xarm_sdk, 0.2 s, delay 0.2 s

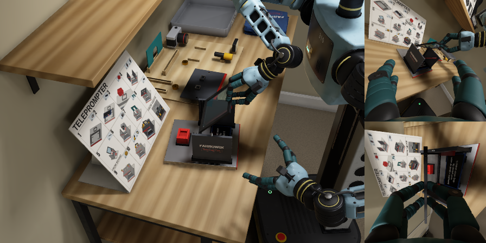R 375 39 236, 69 -12 -71, -70 16 -70, 0, tips 19 -7 130, 19 8 131, -19 8 131, -19 -7 130. L 313 293 214, 48 -85 -20, -68 -51 53, 112, tips 19 66 131, 19 -66 131, -19 -66 131, -19 66 131. Base. Camera 521 958 1024, 1 -72 -69, -100 3 -5
right.set_servo_cartesian([375.4, 39.2, 235.9, -135.5, 1.6, -101.1])
right.set_gripper_position(0)
right.move_thumb(18.5, -6.6, 130.5)
right.move_index(18.6, 8.4, 130.8)
right.move_middle(-18.6, 8.3, 130.7)
right.move_ring(-18.6, -6.8, 130.2)
left.set_servo_cartesian([313.0, 292.6, 214.2, 110.6, -55.4, 12.4])
left.set_gripper_position(850)
left.move_thumb(18.6, 66.0, 131.1)
left.move_index(18.6, -66.1, 131.0)
left.move_middle(-18.6, -66.1, 131.0)
left.move_ring(-18.6, 66.1, 131.1)
base.move(0.0, 0.0, 0.0)

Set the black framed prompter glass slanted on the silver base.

right.set_servo_cartesian([376.5, 43.3, 229.6, -135.1, 0.2, -101.1])
right.move_thumb(18.5, 20.5, 112.4)
right.move_index(18.6, -32.5, 95.9)
right.move_middle(-18.6, -31.3, 97.9)
right.move_ring(-18.6, 31.6, 98.7)
left.set_servo_cartesian([313.0, 292.7, 214.1, 110.7, -55.5, 12.3])
left.move_thumb(18.6, 66.1, 131.0)
left.move_ring(-18.6, 66.1, 131.0)
